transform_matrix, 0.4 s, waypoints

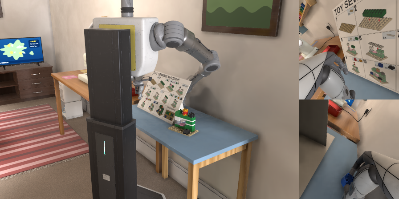R 683 -27 12, 0 0 -100, 63 78 0, 13, tips 16 30 121, 18 71 123, 7 47 75, -11 43 67. L 412 159 112, 0 0 -100, -87 -50 0, 29, tips 15 -19 122, 17 -81 123, 7 -47 80, -11 -44 71. Base. Camera -1109 -825 687, 82 49 -31, 51 -86 -1
right matrix: -0.779 0.627 0.000 0.683 0.627 0.779 -0.002 -0.027 -0.001 -0.001 -1.000 0.012; gripper: 0.013; thumb: 0.016 0.030 0.121; index: 0.018 0.071 0.123; middle: 0.007 0.047 0.075; ring: -0.011 0.043 0.067
left matrix: 0.501 -0.866 0.000 0.412 -0.865 -0.501 -0.004 0.159 0.003 0.002 -1.000 0.112; gripper: 0.029; thumb: 0.015 -0.019 0.122; index: 0.017 -0.081 0.123; middle: 0.007 -0.047 0.080; ring: -0.011 -0.044 0.071
base: 0.000 0.000 0.000

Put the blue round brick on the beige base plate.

right matrix: -0.872 0.490 0.014 0.677 0.490 0.872 0.006 -0.026 -0.009 0.013 -1.000 0.074; gripper: 0.000; thumb: 0.018 0.052 0.114; index: 0.022 0.050 0.113; middle: 0.007 0.047 0.071; ring: -0.011 0.044 0.063
left matrix: 0.501 -0.866 0.000 0.412 -0.866 -0.501 -0.003 0.159 0.002 0.001 -1.000 0.112; gripper: 0.028; index: 0.017 -0.082 0.123; ring: -0.011 -0.043 0.070
